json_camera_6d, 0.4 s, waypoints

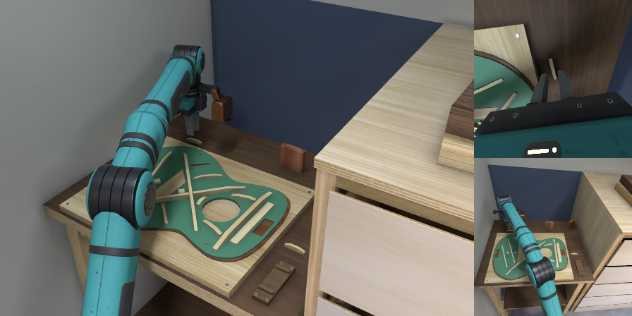R -134 -89 1564, 2 83 56, 45 -51 74, 21. Camera 822, -2 -83 -56
{"arm": {"position": [-0.134, -0.089, 1.564], "rotation": [-0.893, -0.238, 0.382, 0.450, -0.506, 0.736], "gripper": 0.021}}

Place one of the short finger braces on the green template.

{"arm": {"position": [-0.132, -0.062, 1.582], "rotation": [-0.893, -0.238, 0.382, 0.450, -0.506, 0.736], "gripper": 0.021}}
